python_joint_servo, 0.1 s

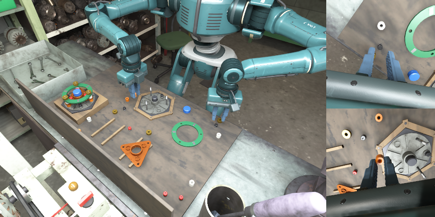R joints 83 31 -87 99 -96 91 -14, 458 -104 106, 0 -1 -100, -99 15 0, 15. L joints 95 57 -108 122 -96 76 -93, 378 222 74, 1 0 -100, 38 -93 0, 24. Torso joints 369. Base. Camera 932 313 650, -60 -36 -71, -52 86 0
right.servo_j([1.457, 0.543, -1.517, 1.721, -1.669, 1.585, -0.250])
right.gripper.move(0.015)
left.servo_j([1.657, 0.992, -1.889, 2.126, -1.671, 1.334, -1.616])
left.gripper.move(0.024)
torso.move(0.369)
base.move(0.000, 0.000, 0.000)

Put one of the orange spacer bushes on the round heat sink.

right.servo_j([1.446, 0.450, -1.514, 1.797, -1.675, 1.603, -0.082])
right.gripper.move(0.000)
left.servo_j([1.656, 0.992, -1.889, 2.126, -1.672, 1.333, -1.616])
